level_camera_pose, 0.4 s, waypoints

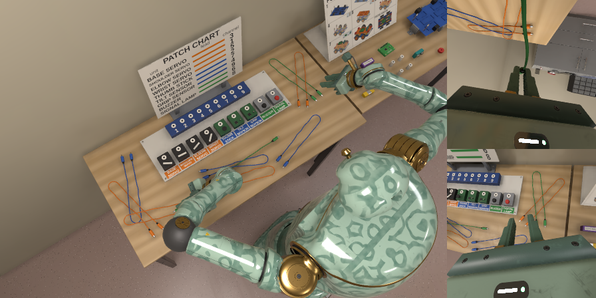R 406 1192 731, -52 77 38, 60 1 80, 26. L -133 1250 254, -79 51 -34, 40 0 -92, 10. Base. Camera 1412, 1 93 36, 100 -1 0
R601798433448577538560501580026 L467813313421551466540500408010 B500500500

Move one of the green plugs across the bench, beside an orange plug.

L461834305425556465542500409000
